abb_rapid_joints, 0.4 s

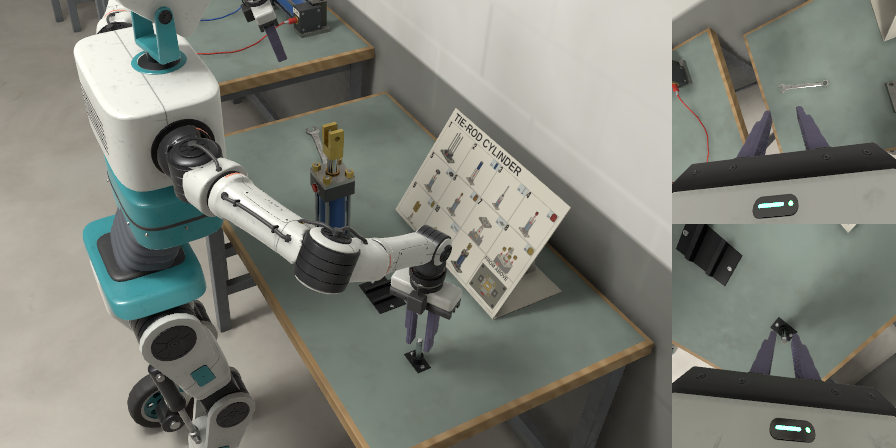R joints 94 75 -121 97 -93 62 -8, 401 -452 67, 0 0 -100, 51 -86 0, 29. L joints 104 74 -90 116 -98 90 31, 465 369 310, 33 10 -94, -17 -97 -16, 46. Torso joints 386. Base. Camera -240 -1309 1278, 35 67 -65, 89 -46 1
T_ROB_R: MoveAbsJ [93.5,74.7,-121.2,97.0,-92.6,62.2,-7.7], vmax, fine, tool0;
T_ROB_R: g_MoveTo 28.6;
T_ROB_L: MoveAbsJ [104.0,73.6,-90.0,116.5,-97.8,89.9,30.8], vmax, fine, tool0;
T_ROB_L: g_MoveTo 46.4;
Set_torso [385.9];
Set_base [0.0,0.0,0.0];

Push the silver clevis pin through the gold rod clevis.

T_ROB_R: MoveAbsJ [94.0,75.1,-121.0,97.4,-92.6,63.0,-7.7], vmax, fine, tool0;
T_ROB_R: g_MoveTo 0.0;
